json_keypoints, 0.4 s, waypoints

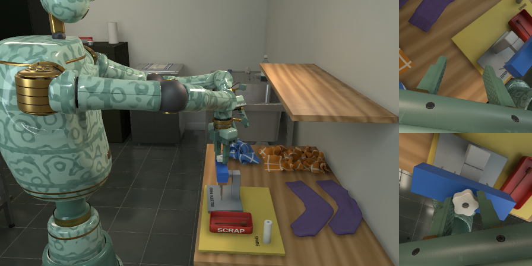R 536 11 187, 0 0 -100, 45 -89 0, 34. L 644 179 245, 28 -54 -79, -89 -46 0, 56. Base. Camera 312 -1068 696, 12 93 -35, 99 -13 0
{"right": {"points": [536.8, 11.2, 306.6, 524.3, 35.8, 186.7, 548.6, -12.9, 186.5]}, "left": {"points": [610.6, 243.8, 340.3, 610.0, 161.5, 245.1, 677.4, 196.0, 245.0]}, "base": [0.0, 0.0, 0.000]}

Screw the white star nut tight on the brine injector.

{"right": {"points": [536.5, 12.2, 306.0, 540.1, 20.8, 185.9, 531.3, 2.8, 186.0]}, "left": {"points": [610.5, 243.5, 340.5, 609.9, 161.2, 245.3, 677.2, 195.7, 245.1]}, "base": [-0.1, 0.0, 0.000]}
